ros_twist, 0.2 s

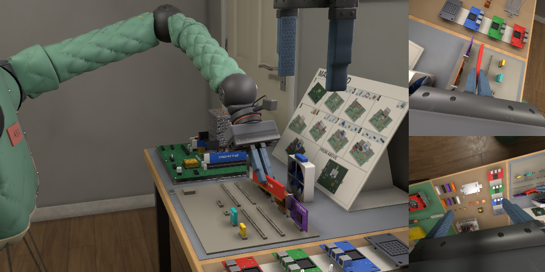R 576 -591 362, 0 0 -100, 0 100 0, 110. L 671 -246 89, 8 -61 -79, -99 -13 0, 6. Base. Camera 324 -1054 435, 25 93 -28, 96 -26 -2

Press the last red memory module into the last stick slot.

right_twist: {linear: {x: 0.000, y: 0.002, z: 0.001}, angular: {x: 0.00, y: 0.00, z: 0.00}}
right_gripper: {position: 0.110}
left_twist: {linear: {x: 0.008, y: 0.144, z: 0.061}, angular: {x: -0.02, y: 0.00, z: 0.72}}
left_gripper: {position: 0.000}
cmd_vel: {linear: {x: 0.000, y: 0.000}, angular: {z: 0.00}}
